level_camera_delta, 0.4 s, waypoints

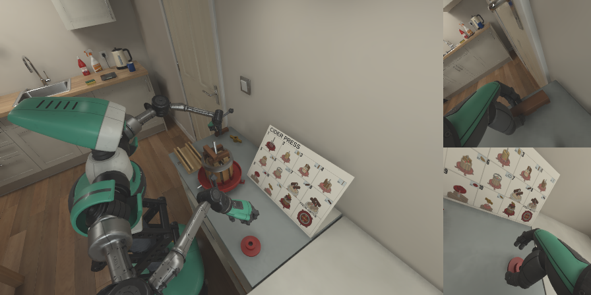R -2 728 427, 0 100 3, 99 0 11, 57, tips 15 11 124, 23 83 125, 7 83 125, -10 40 66, -21 39 60. L -112 806 1132, 11 99 7, 54 0 -84, 18, tips 15 -30 124, 23 -64 125, 6 -64 125, -10 -41 57, -22 -41 52. Base. Camera 831, -7 64 76, 99 11 0

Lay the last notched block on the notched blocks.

R521539437496509500500t500500500i500500500m500500500r500500500l500500500 L501500500501500500486t502478492i498512496m499511495r499499499l500499499 B500499500
